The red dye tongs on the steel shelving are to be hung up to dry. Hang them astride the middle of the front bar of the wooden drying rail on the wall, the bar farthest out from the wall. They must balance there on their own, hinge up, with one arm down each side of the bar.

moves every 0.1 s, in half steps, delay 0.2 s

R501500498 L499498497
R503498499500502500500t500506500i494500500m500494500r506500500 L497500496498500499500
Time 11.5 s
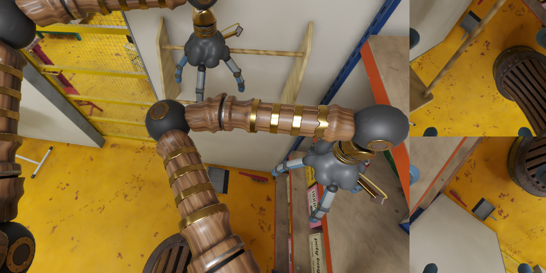C559 R572650299500600500403500526195t500390679i609500679m500609679r391500679e472598319 L496623377500600500597500474195t500610679i610500679m500390679r390500679e395549350

R505496503498506499500t500512500i489500500m500489500r511500500e500484500 L491504496495502496500e488530512
R510496511495510497500t500511500i489500500m500489500r511500500e496472498 L479512492490504493500e468544516
R515500520491516496500t500509500i489500500m500489500r511500500e498484499 L465518490484506488500
R519504526490522493500t500506500i489500500m500489500r511500500 L446518488478508481500
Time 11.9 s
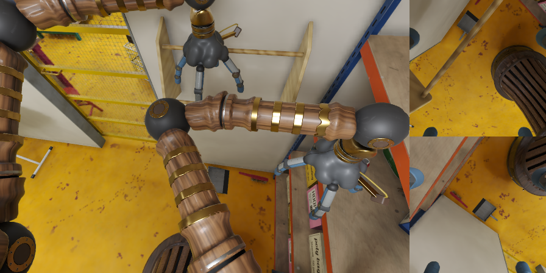C559 R573650300500600498404501529182t500399679i601500679m500601679r399500679e472597319 L495624376502600497596497473195t500610679i610500679m500390679r390500679e394551351

R522506528489526490500t500505500i489500500m500489500r511500500 L427516486475508477500
R522506528488528488500t500505500i489500500m500489500r511500500 L410510480480508477500
R522506528488530488500t500507500i489500500m500489500r511500500 L401502475483508479500e384548479
R522508528491530487500t500508500i489500500m500489500r511500500 L396496473487508485500
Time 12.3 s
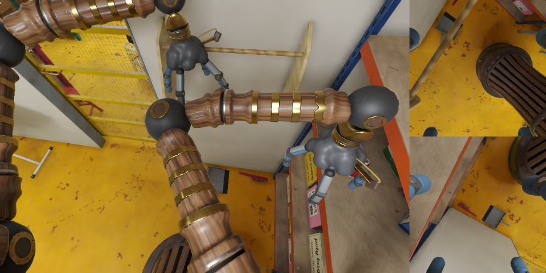C559 R577651306505599489411509545161t500407679i588500679m500588679r412500679e472597319 L482628373515597482593480469195t500610679i610500679m500390679r390500679e376562352

R525510527493528488500t500508500i489500500m500489500r511500500 L396494473493506492500
R525512527495528487500t500508500i489500500m500489500r511500500 L398496472499504497500
R525514527496530485500t500509500i489500500m500489500r511500500 L400498473501502503500e418500453
R523514526499530484500t500509500i488500500m500488500r512500500 L400496473504502506500
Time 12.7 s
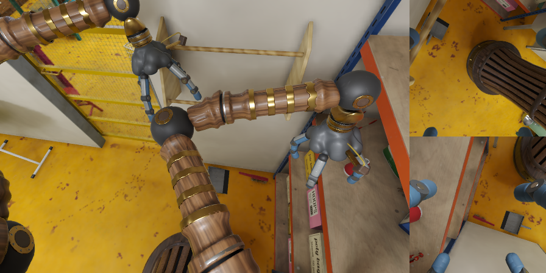C559 R582653313511597480425521562139t500417679i575500679m500575679r425500679e473605319 L460627368524594475588468466195t500610679i610500679m500390679r390500679e350570345

R523516526501528485500t500509500i488500500m500488500r512500500 L398496472506502512500
R525516527501528483500t500509500i488500500m500488500r512500500 L398498472507502514500
R527518526503528484500t500511500i487500500m500487500r513500500 L400498473507502514500e442480444
R527520526505528485500t500512500i487500500m500487500r513500500 L398496472508500515500e443478438
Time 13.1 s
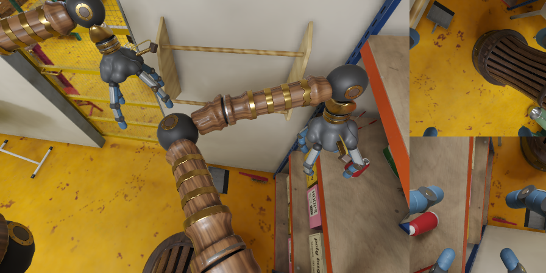C559 R587656319517595475444530577115t500428679i562500679m500562679r438500679e476612319 L437627362520596478589473464195t500610679i610500679m500390679r390500679e332569333

R527522528508526484500t500512500i487500500m500487500r513500500 L398496472508500515500e447480435
R528524531509526482500t500513500i487500500m500487500r513500500 L400494473510500516500e447480431
R530526530510526483500t500513500i493500500m500493500r507500500 L400492473511500514500e450482428
R534530531514526484500t500513499i494500499m500494499r506500499 L401490471512500512500
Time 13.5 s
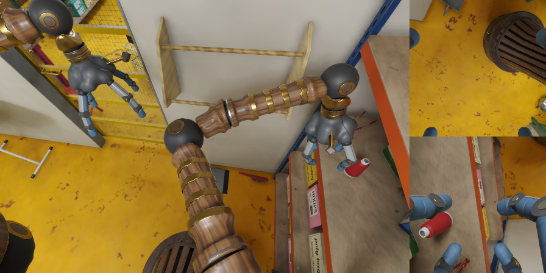C559 R593661326523594474465533588085t500442679i547500679m500547679r453500679e479618319 L415627357510598485591484462195t500610679i610500679m500390679r390500679e318565318

R536532532518526486500t500513499i496500499m500496499r504500499 L403488472512500512500
R537534535519524487500t500504499i492500498m500492498r508500498 L413486474511500510500
R538536536521522488500t500512495i477500491m500477491r523500491 L428486479510500507500
R542538537523520489500t500503500i499500500m500499500r501500500 L448488484507500503500
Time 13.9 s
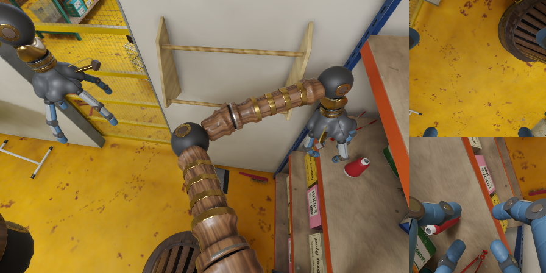C559 R600668334529593478488526596062t500458679i540500679m500539679r461500679e482623319 L393625352503600495592496461195t500610679i610500679m500390679r390500679e306562299

R543540540527520490500t500508498i493500497m500493497r507500497 L469492490505500503500e489496468
R544540543528518491500t500514495i485500493m500485493r515500493 L485496495e496494485
R545540541529516494500t500497501i506500502m500506502r494500502
R545538541531514495500t500494504i512500505m500512505r488500505
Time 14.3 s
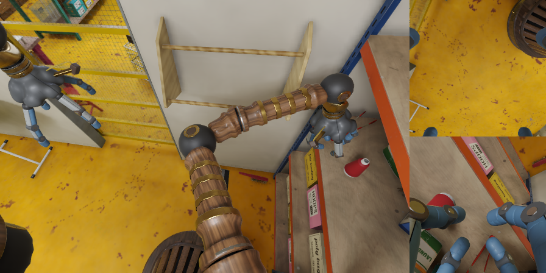C559 R609676343533594489506510599045t500465677i529500675m500529675r471500675e488626320 L382623349501600500592500461195t500610679i610500679m500390679r390500679e300563286

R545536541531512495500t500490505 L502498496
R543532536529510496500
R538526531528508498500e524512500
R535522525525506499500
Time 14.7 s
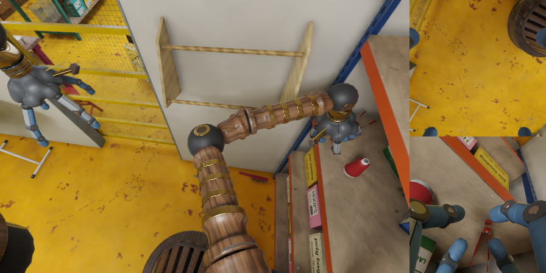C559 R619685353536593505516489598054t500462679i536500679m500536679r464500679e493628321 L382623349500600500592500461195t500610679i610500679m500390679r390500679e300562285

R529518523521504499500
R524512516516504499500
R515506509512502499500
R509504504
